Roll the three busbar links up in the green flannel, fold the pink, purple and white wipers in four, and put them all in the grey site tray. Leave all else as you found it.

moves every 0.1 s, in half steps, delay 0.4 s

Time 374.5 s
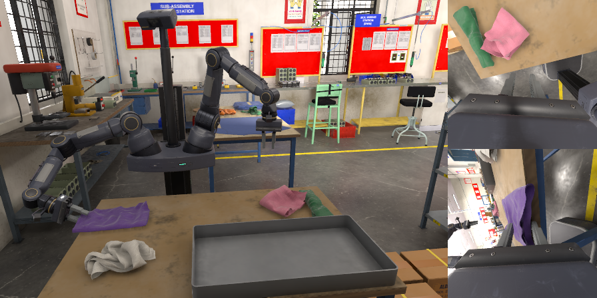C519 R353662513591540497460591502034e301606586 L549605564500600500403500524030e493507602

hold
hold
hold
hold
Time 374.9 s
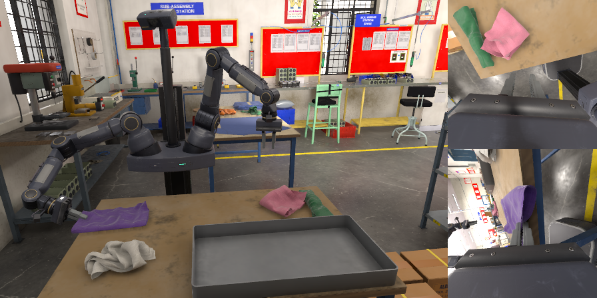C519 R353664513591541497460591501003e301606586 L549605564500600500403500524030e493507602

hold
R502490501500500502500
R507478502501500504500
R513464503499500506500
R518452506498498511500
R520446505497500513500
R522444505499500513500e488448509
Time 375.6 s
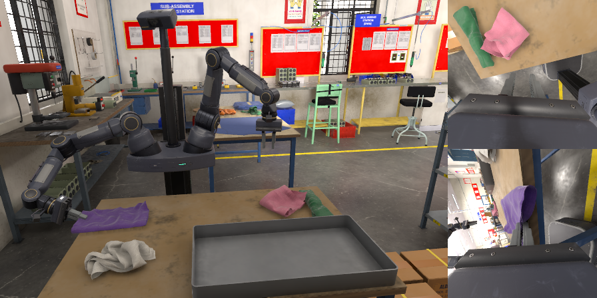C519 R353663513591541497459591501003e301606586 L549605564500600500403500524030e493507602

R526444504499500513500e491450506
R532442505497500515500e494442501
R538442505496500519500e499432496
R543442506496500519500
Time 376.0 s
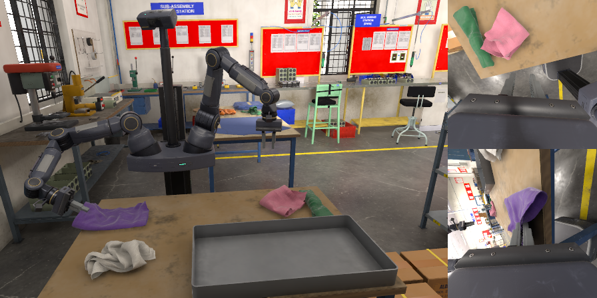C519 R356654513588548496452588501003e298597587 L549605564500600500403500524030e493507602

R547440507497500521500
R549440509499500521500
R553436508497500523500
R558436509497500523500
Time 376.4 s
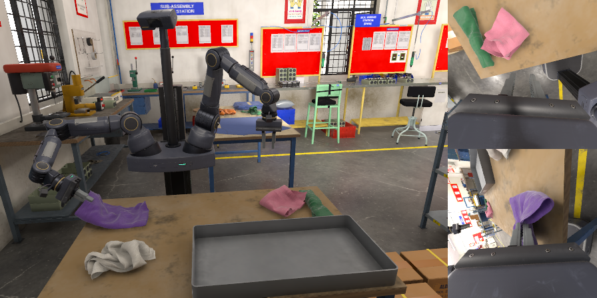C519 R363642514581558496442582499003e297585588 L549605564500600500403500524030e493507602

R562438510497500523500
R566438509497498523500e544416477
R568442508497498521500e548422478
R568448508497500521500e550428478
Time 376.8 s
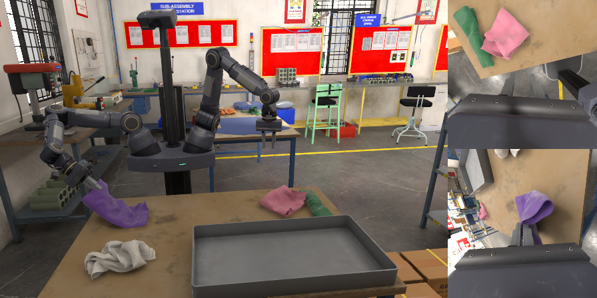C519 R373630515571570495430571498003e300567586 L549605564500600500403500524030e493507602

R564456509496500519500
R562460510498500517500
R560466510497500515500
R560468508497500515500
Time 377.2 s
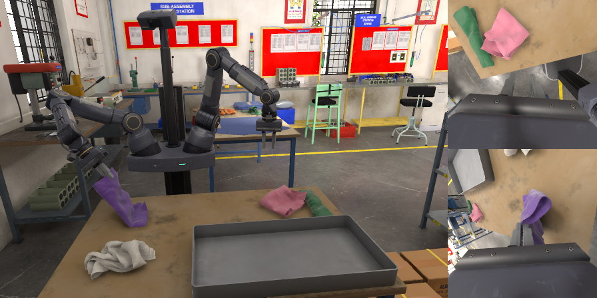C519 R385619516561579494421561497003e308549582 L549605564500600500403500524030e493507602

R560470508497500515500
R558474509499500515500
R560480508499500515500
R560488508499500513500e548488470
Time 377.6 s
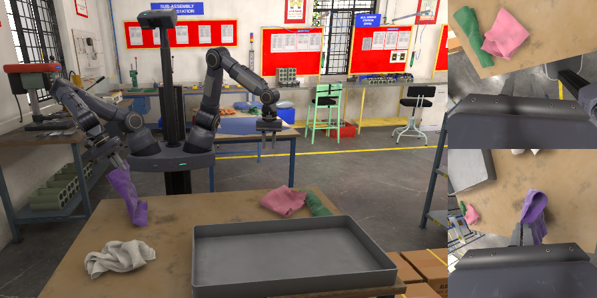C519 R400610518549587492413549496003e319537578 L549605564500600500403500524030e493506602

R560494508497500513500e548492468
R560498510497500511500
R560500510498500511500
R558502509498500511500
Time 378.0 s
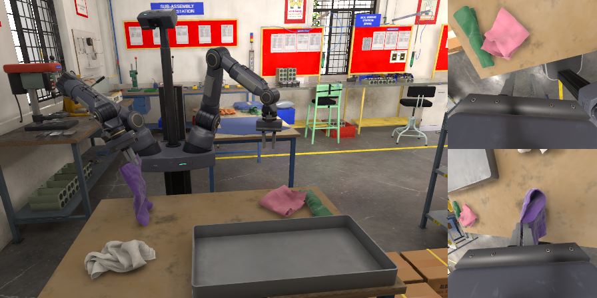C519 R411606519541591492409541496003e330530573 L549605564500600500403500524030e493506602

R558502509498500511500
R560504510498500509500
R560504508498500509500
R560506508500500508500e556510468
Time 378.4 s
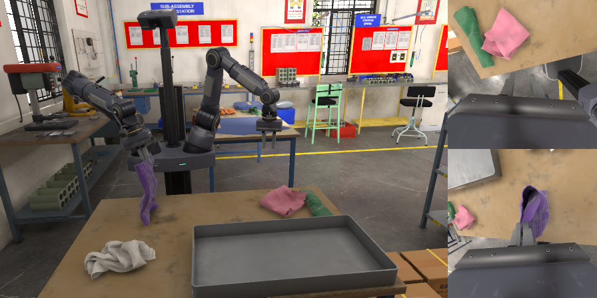C519 R423606521534594491406533495003e340528567 L549605564500600500403500524030e493507602

R558508509500500508500e556512470
R554512510498500507500e555512474
R554518510498500507500
R553522508499500506500
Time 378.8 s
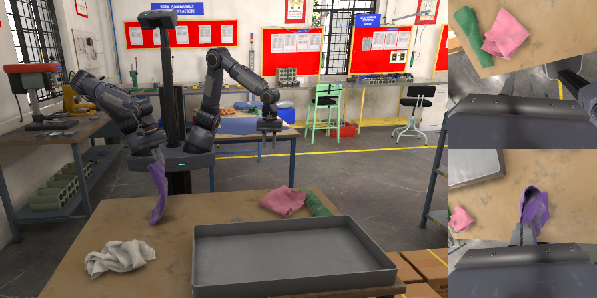C519 R436607522527596490404527495003e352528561 L549605564500600500403500524030e493507602

R555526507499500504500
R551528506499500504500
R551530508
R549530509499500502500
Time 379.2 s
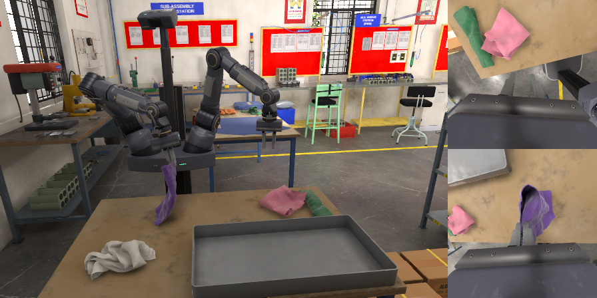C519 R449610523521597489402521495003e364530555 L549605564500600500403500524030e493506602

R549530509
R547532507
R545534508
R543534506e542532486
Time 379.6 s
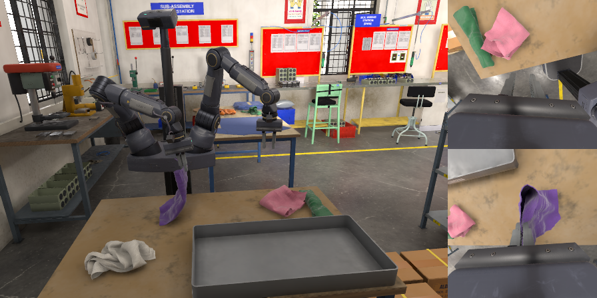C519 R460616524518598489402518495003e376534551 L549606564500600500403500524030e493506602

R543536506
R541538507
R541534507
R541532507
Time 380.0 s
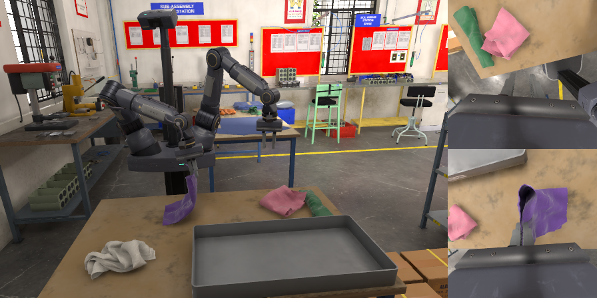C519 R470623526518598489402518495003e387538549 L549606564500600500403500524030e493506602

R541532507
R539530507500500498500
R537530508
R537528508501500496500
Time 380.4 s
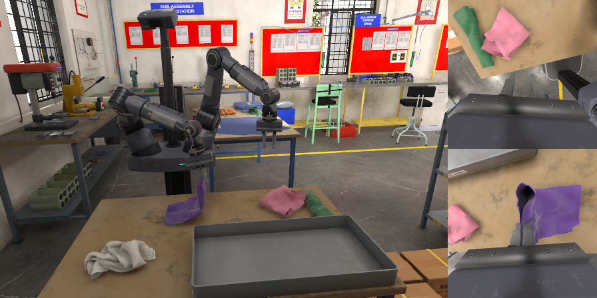C519 R479631526518598489402518495003e396544547 L549606564500600500403500524030e493506602

R538524505501500496500
R538522505501500496500
R543518506499500494500
R545514508499500494500e532534503
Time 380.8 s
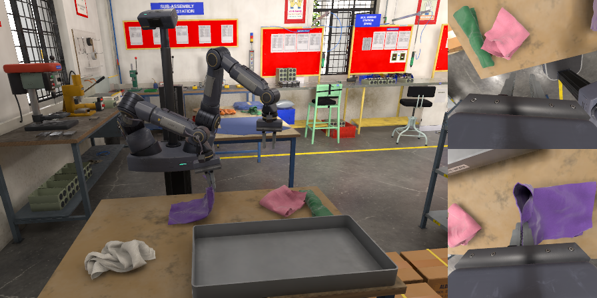C519 R487637527519598489402518495003e404550547 L549606564500600500403500524030e493506602

R541510507501500494500e528530504
R532508507e524524505
R517502504
hold
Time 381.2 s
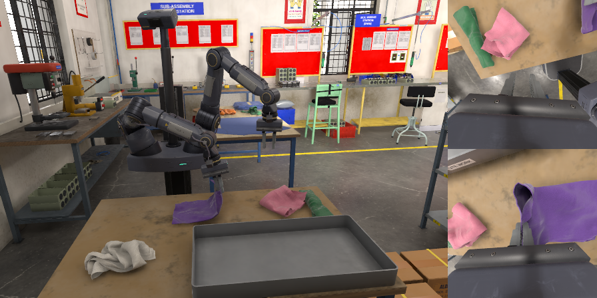C519 R497643528523597489403522495003e411555548 L549606564500600500403500524030e493506602

hold
hold
hold
hold
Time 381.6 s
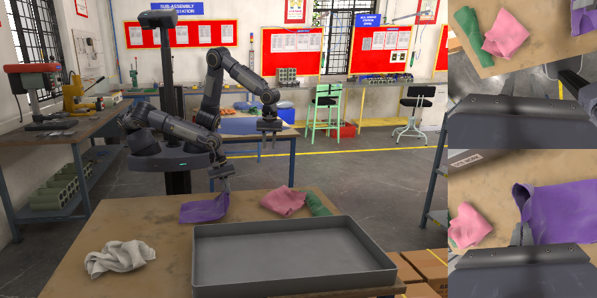C519 R503644529525596490403524496003e416560549 L549606564500600500403500524030e493506602

R494498501
hold
hold
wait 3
R490496500499500496500
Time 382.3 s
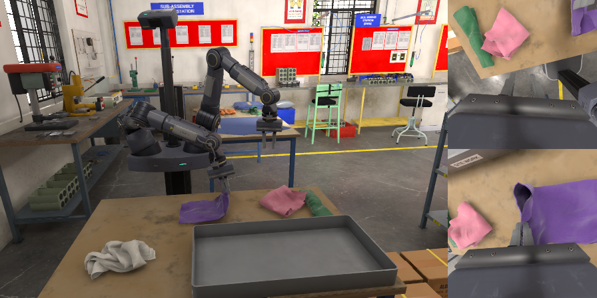C519 R502644529525596490403524495003e415560549 L549606564500600500403500524030e493506602

R480494501501500494500
R463492499502500489500
R455490501503500487500
R448492498503500485500
R449494500503500485500
R448498498502500483500
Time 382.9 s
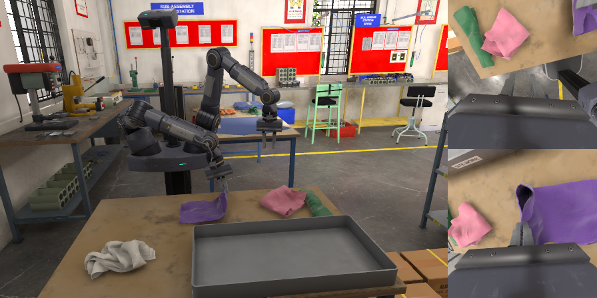C519 R500644529528596490404527495003e413558548 L549606564500600500403500524030e493506602

R450500498502500483500
R452506497503500485500e437504485
R454508497501500485500e439508486
R454510497501500485500e439510488
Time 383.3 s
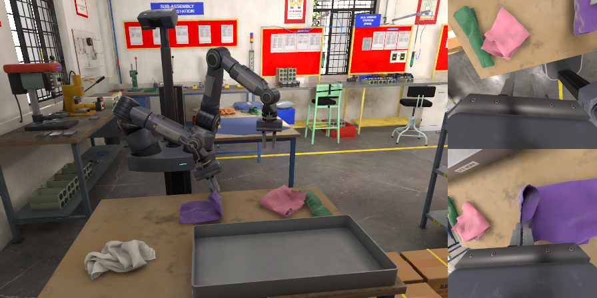C519 R490643528538592491407537496003e400554544 L549606564500600500403500524030e493506602

R456510496501500485500e444510491
R460512497503500487500e449512492
R463514499503498487500e451516493
R465516498501500487500e453520493
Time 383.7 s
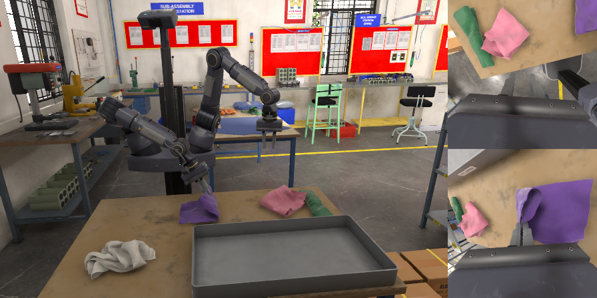C519 R480644527547588492412547496003e386553541 L549606564500600500403500524030e493506602

R465518498501500487500e455522494
R467518498501500487500e457524494
R468518497502500489500e455528494
R467520500501500487500e453534495
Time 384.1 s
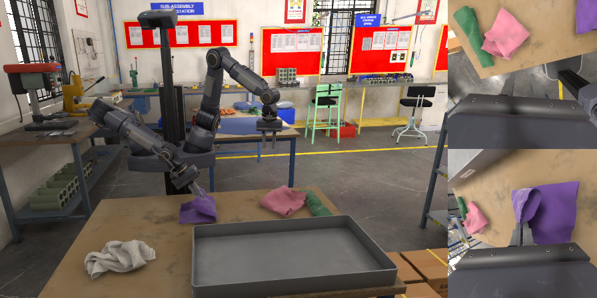C519 R472647527555583494417555497003e376555540 L549606564500600500403500524030e493506602

R467524498501500487500e450540496
R468522497502500489500e452540497
R477516499500500492500e463534499
R488508501
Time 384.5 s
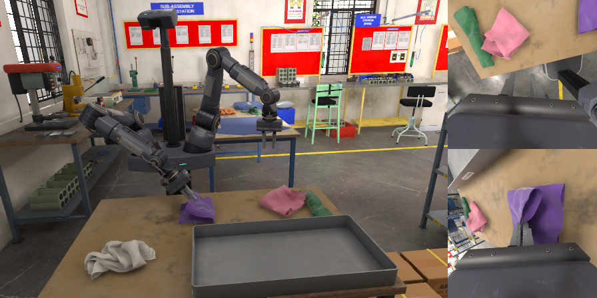C519 R466651526562578494421562497003e367559539 L549605564500600500403500524030e493506602

hold
R499498502
hold
hold
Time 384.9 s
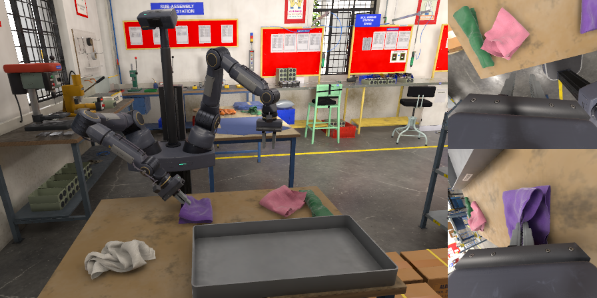C519 R460655525567574494426567497003e358566538 L549606564500600500403500524030e493506602

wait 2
R494506501501500496500
R490512502501500494500
R488518503500500492500
R489520505500500492500
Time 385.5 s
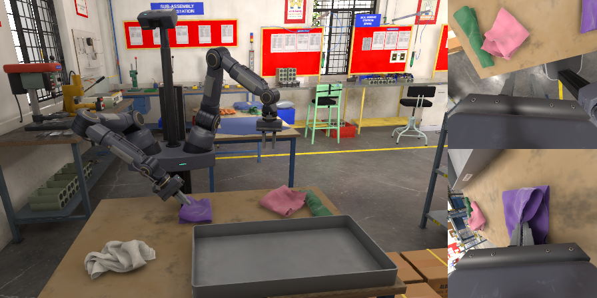C519 R460655525567574494426567497003e357567538 L549605564500600500403500524030e493506602

R491522504500500492500
R492518502501500494500
R494516501501500494500
R497510503501500496500
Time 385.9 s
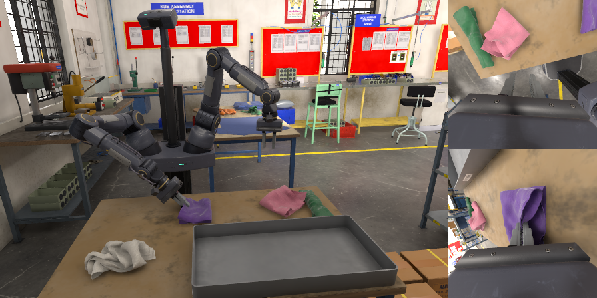C519 R459658525569572495428569498003e354571538 L549605564500600500403500524030e493506602

R497506505
R499500502
hold
hold
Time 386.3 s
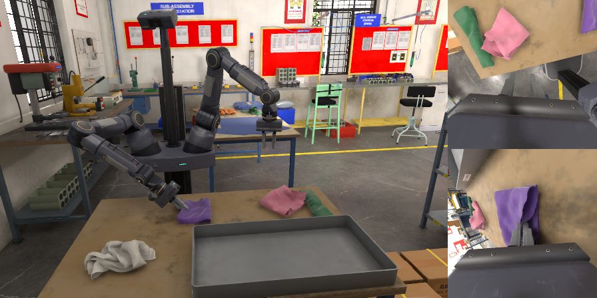C519 R457662525573568495431573498003e350578539 L549605564500600500403500524030e493506602

hold
hold
R501498504
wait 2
R500500502
hold
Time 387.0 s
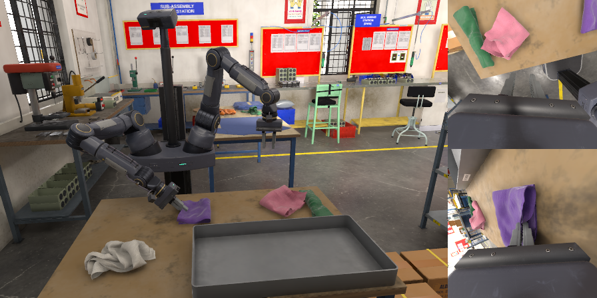C519 R457663525573568495432573498003e349580539 L549605564500600500403500524030e493506602

hold
hold
R499498502500500500510
R499498502500500500505
R499498502500500500511
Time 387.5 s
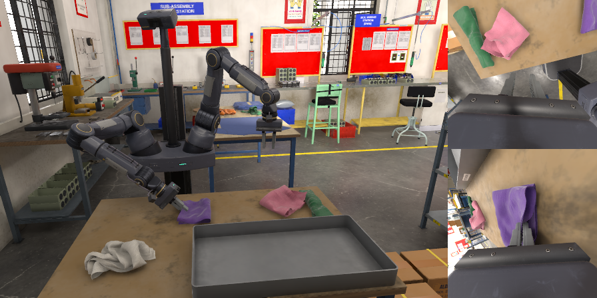C519 R457663526573568495432573498003e350580539 L549605564500600500403500524030e493506602

hold
hold
hold
hold
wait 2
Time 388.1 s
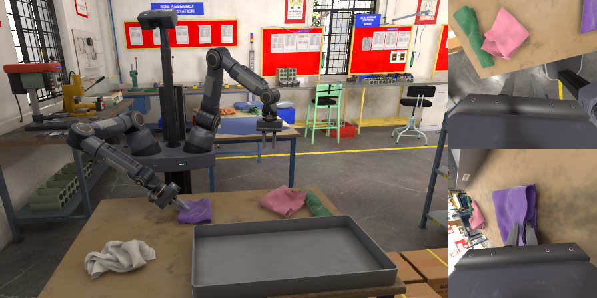C519 R457663526573568495432573498009e350580539 L549605564500600500403500524030e493506602

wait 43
R494496501
R484490502
R470482503
R457476502
R455476503
R463480501
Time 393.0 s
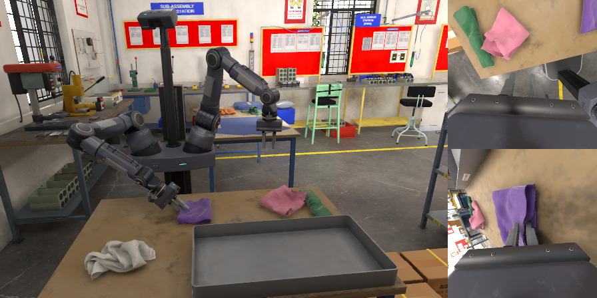C519 R457663526573568495432573498014e349580539 L549605564500600500403500524030e493506602

R476488504
R490494502
hold
R500498502
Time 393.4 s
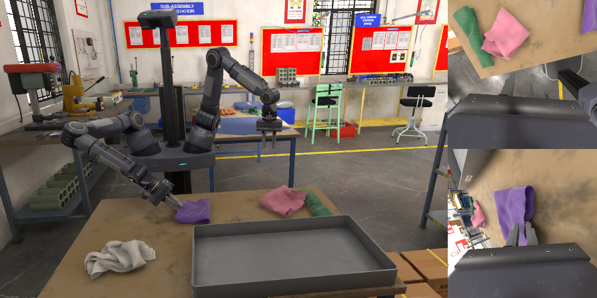C519 R449659526573568495432573498014e341579542 L549605564500600500403500524030e493506602

hold
R493492498498500500504e493502504
R485482489497502503500e489486507
R470468477492502510508e488462511
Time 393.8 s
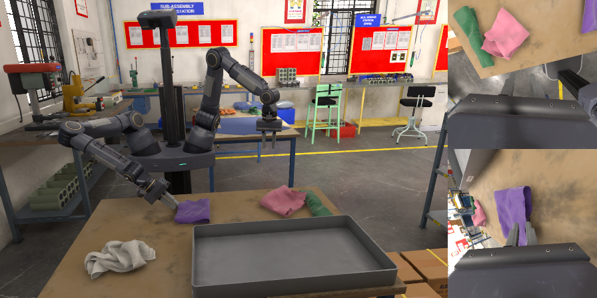C519 R447657526573568495432573498014e337579544 L549605564500600500403500524030e493506602

R454452462487502515500e485438516 Le495500495
R440438449484504520507e481424525
R434432440483506523500
R431438436483506525504
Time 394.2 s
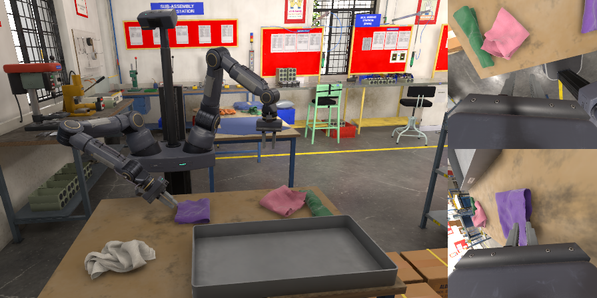C519 R445656525573569494431573498014e336578545 L549606564500600500403500524030e493507602

R434446434484504527500
R441462434486502526500
R446470429486502528500
R446478423485504530504e524476496
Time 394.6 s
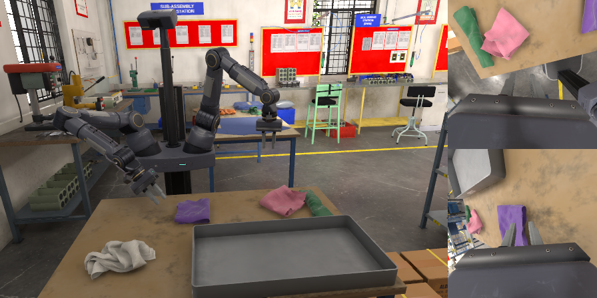C519 R432643513561578484421560493030e333563549 L549605564500600500403500524030e493507601

R446482414484504535500
R447482408484504537500
R449484407486504536500
R454486412486504534500
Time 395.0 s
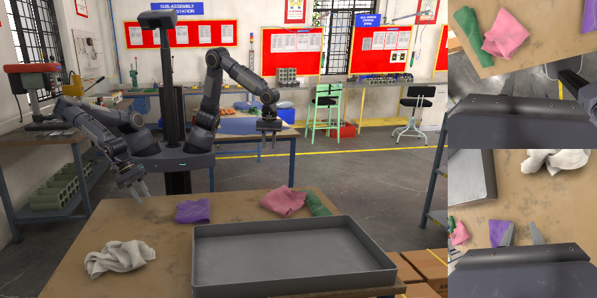C519 R420635499545586475411543489034e334553553 L549605564500600500403500524030e493507601

R458488422487504532500
R468490438490502525506e537508481
R477492456492502518500e525512484
R486496477495502512500
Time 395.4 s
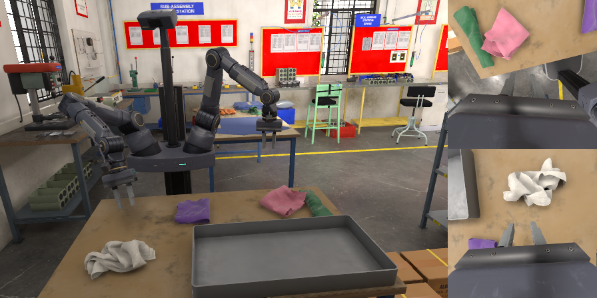C519 R409632480521591465402518488034e342549550 L549605564500600500403500524030e493507601

R494498491
hold
hold
hold
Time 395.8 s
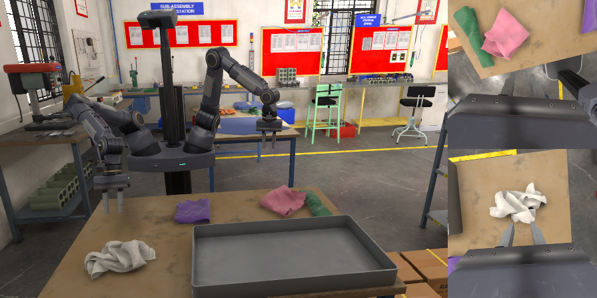C519 R403630468506591459401501489034e349550546 L549605564500600500403500524030e493507601

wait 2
R487504499496498499495
R474512496491494498490
R453524493487492497500
R442532489483490496486
R432540484479488497500
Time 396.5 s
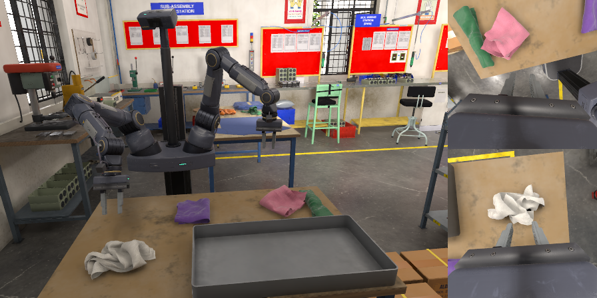C519 R403630467504591458401500489040e350550546 L549605564500600500403500524030e493507601

R432544484476488495495
R442546483478488495500e461530507
R459544485480490495500e466536504
R475544483483492496500
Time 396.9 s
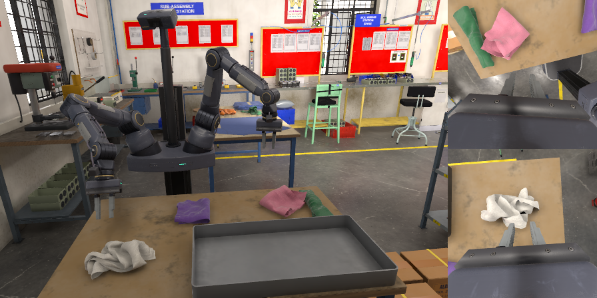C519 R395635465508587451401500484026e344551548 L549605564500600500403500524030e493507601

R486546483483492496500
R493550479485494496500
R494550477485494496500
R496548476486494495500
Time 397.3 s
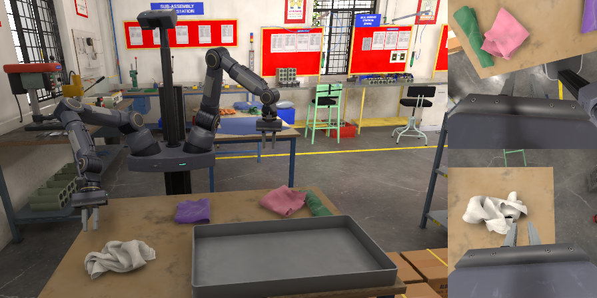C519 R384643462514579440403500477021e335556550 L549605564500600500403500524030e493507601

R496544476487496497500
R500532482489496498500
R499520488493498498500
hold
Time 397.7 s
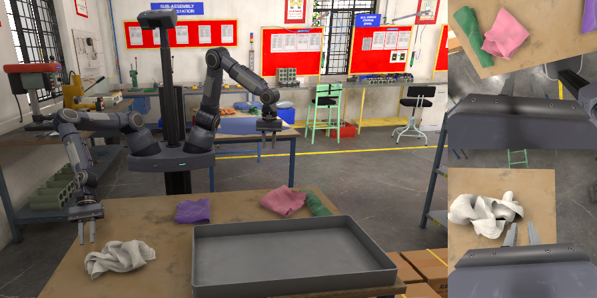C519 R381653458520571433404500472021e331568549 L549605564500600500403500524030e493507601

R498502500498500500500
R500498502
hold
hold
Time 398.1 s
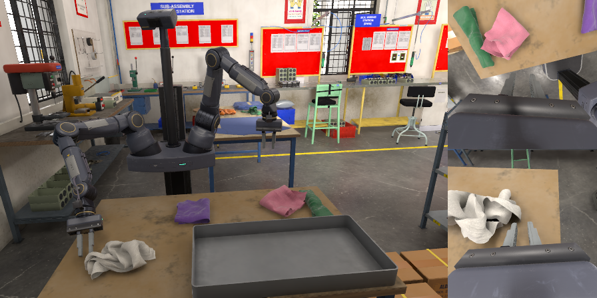C519 R381662453524565428405500469021e328582549 L549605564500600500403500524030e493507601

hold
hold
R502496501
hold
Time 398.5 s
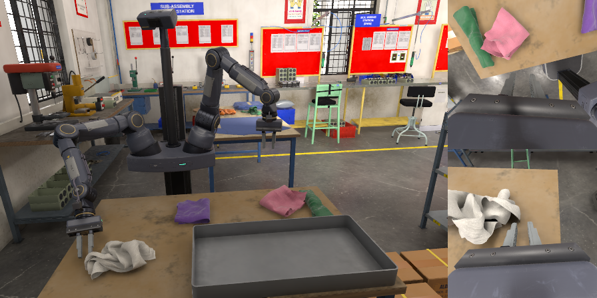C519 R381663453524564427405500469021e328583549 L549605564500600500403500524030e493507601

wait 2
R501502498
R505506495
R508508490
R507506486
R508504484
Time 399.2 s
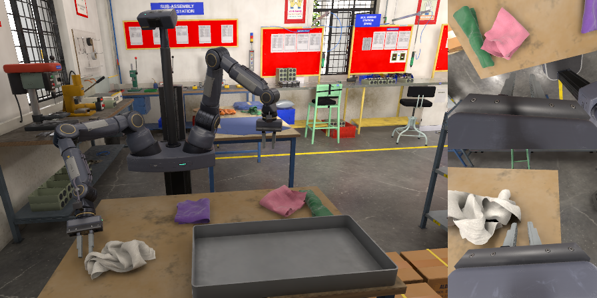C519 R381663452524564427405500469021e328583549 L549605564500600500403500524030e493507601

R508500482
R507500480
R507498480
R506498484
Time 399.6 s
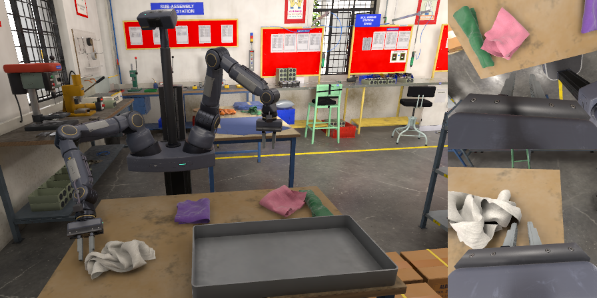C519 R382664450524564427405500469021e331584547 L549605564500600500403500524030e493507601

R503498489
R501498494
hold
hold
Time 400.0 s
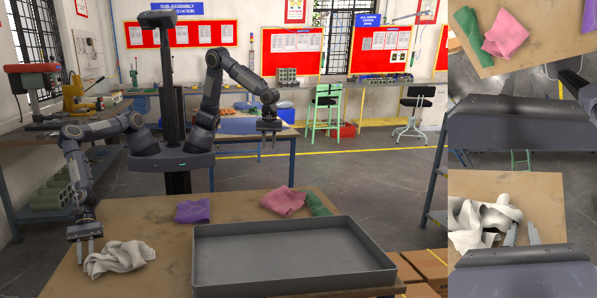C519 R384665446524564427405500469021e336583544 L549605564500600500403500524030e493507601

R501498504500500500478
hold
hold
hold
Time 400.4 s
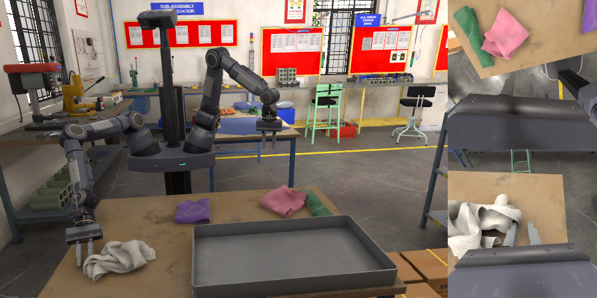C519 R384665444524564427405500469021e339582543 L549605564500600500403500524030e493507601

hold
hold
hold
hold
hold
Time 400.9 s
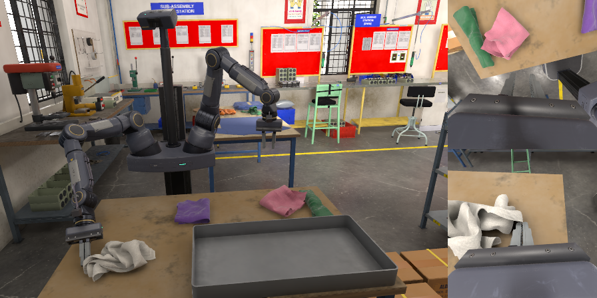C519 R384665444524564427405500469001e339582543 L549605564500600500403500524030e493507601

hold
hold
hold
R499498502
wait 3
R499492504
R499484506
R502472508502498501500
R502462510504498501500e537428491
R505454511506496501500e559406490
R504452516507496502500e586396491
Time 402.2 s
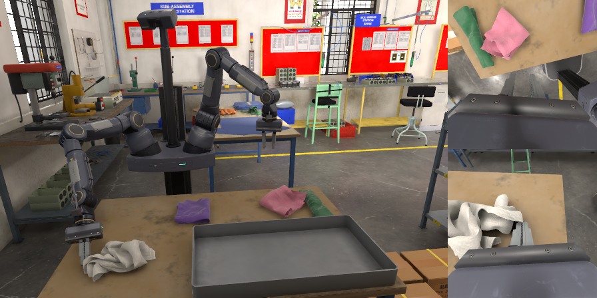C519 R384664444524564427405500469001e339581543 L549605564500600500403500524030e493507601

R503446514505498503500
R502444518505498503500
R501442520506496507500 L496498501498502500500
R501446522507494511500 L493498498496504501500
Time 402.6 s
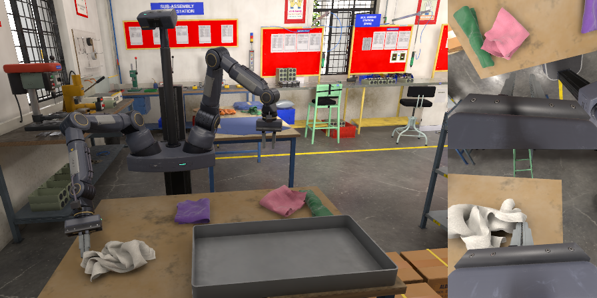C519 R385656445525567430406501467001e344569542 L549605564500600500403500524030e493507601

R506442525506492517500 L486498491492508502500
R505440530503490522500 L482498486489510505500
R506436534502488526500 L475498483487514505500
R507434535503488530500 L471498482485516506500
